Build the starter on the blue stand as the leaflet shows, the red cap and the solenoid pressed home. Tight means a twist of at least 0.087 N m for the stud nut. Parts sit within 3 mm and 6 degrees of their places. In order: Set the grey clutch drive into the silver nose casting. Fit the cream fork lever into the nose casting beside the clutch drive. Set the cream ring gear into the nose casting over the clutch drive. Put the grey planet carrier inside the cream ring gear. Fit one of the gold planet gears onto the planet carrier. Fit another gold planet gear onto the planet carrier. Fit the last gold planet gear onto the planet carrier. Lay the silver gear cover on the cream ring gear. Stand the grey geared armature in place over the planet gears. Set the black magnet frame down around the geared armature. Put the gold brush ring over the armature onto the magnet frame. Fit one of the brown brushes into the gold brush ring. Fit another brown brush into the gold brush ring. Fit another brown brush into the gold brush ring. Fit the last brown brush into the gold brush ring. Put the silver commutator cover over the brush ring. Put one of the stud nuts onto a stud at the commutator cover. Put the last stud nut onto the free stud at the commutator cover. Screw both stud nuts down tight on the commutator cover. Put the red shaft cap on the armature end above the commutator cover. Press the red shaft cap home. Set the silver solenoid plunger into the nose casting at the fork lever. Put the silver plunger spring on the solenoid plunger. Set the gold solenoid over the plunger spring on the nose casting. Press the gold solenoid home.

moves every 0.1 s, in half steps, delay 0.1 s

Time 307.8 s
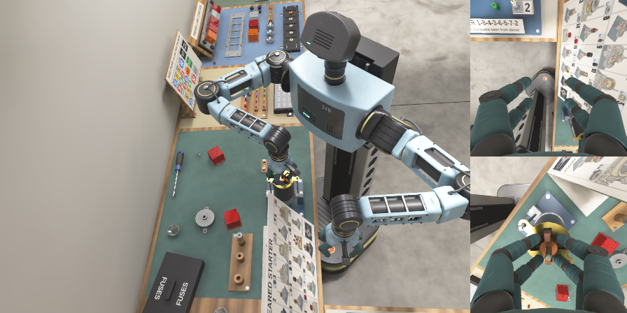C552 R499785435502600502421503438022t519481631i519519631m481516631r481484631e443726487 L534759354500600500400500508050t519533631i519467632m481467631r481534631e610713363

R500438503
R500438503
R502446504
R500466503
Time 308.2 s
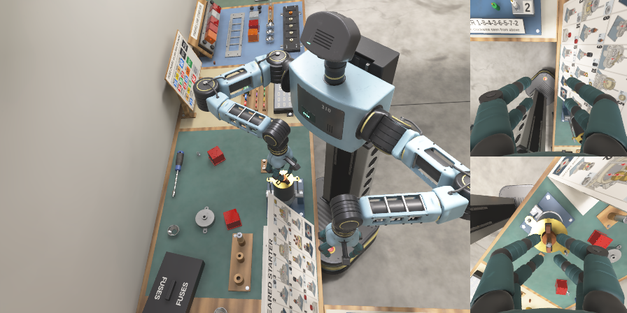C552 R499776435502600501421503438022t519481631i519519631m481516631r481484631e443723487 L534759354500600500400500508050t519533631i519467632m481467631r481534631e610713363

R500482503
hold
hold
R500498503
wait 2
